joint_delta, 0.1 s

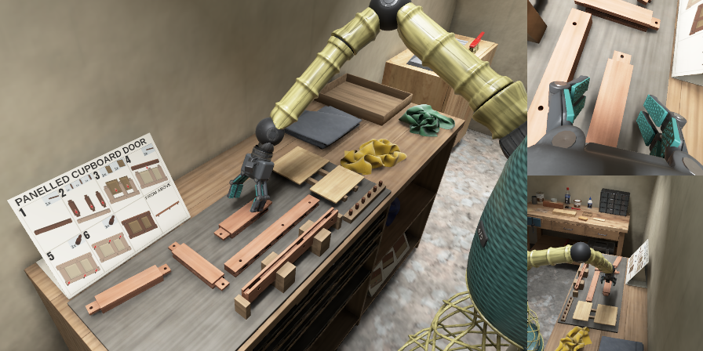R joints 124 36 27 103 -39 -21 -41, 796 -196 85, 24 43 -87, 86 -50 -1, 88. Torso joints 680. Base. Camera 541 715 918, 17 -77 -61, -98 -21 0

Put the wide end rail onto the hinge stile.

R488493501495498514499500 B500500500
